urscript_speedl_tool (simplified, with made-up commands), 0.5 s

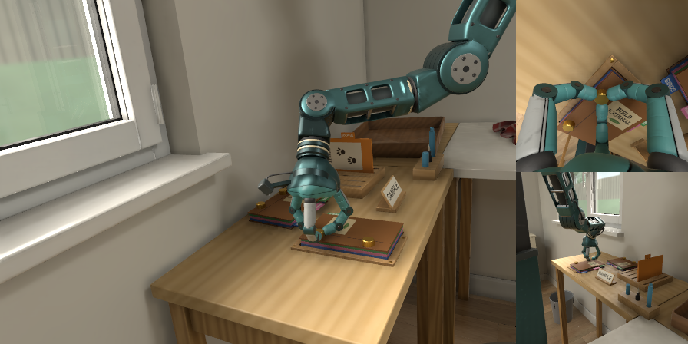R 75 351 698, 1 100 0, 35 0 94, 17, tips 0 -17 135, 14 8 135, -14 8 135. Base. Camera 374, -4 28 96, 99 12 0

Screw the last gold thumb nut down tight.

speedl(in_tool([0.000, 0.000, 0.000, 0.01, 0.00, 0.98]), a=5)
rq_move(219)
set_thumb([0.000, -0.020, 0.010])
set_index([0.023, 0.014, 0.016])
set_middle([-0.025, 0.013, 0.016])
set_base([0.000, 0.000, 0.000])
